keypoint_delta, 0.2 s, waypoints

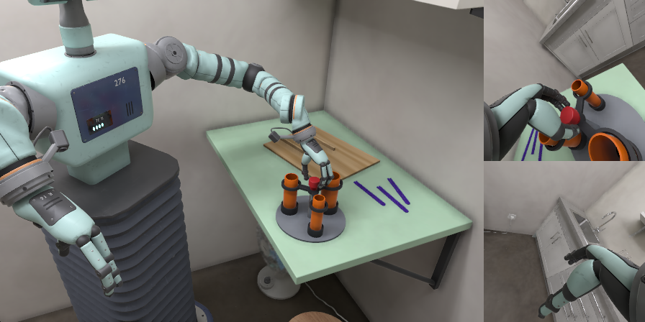R -201 362 325, 0 100 0, 84 0 -55, 81, tips 13 -10 103, 18 89 104, 3 90 105. L 189 586 820, -2 100 -1, -74 -1 67, 35, tips 12 -16 104, 20 -63 105, 5 -64 105. Base. Camera 721, -1 54 84, 100 1 0

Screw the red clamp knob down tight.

R500500500 L501499499492501478507501523t500500500i500500500m500500500 B500500500
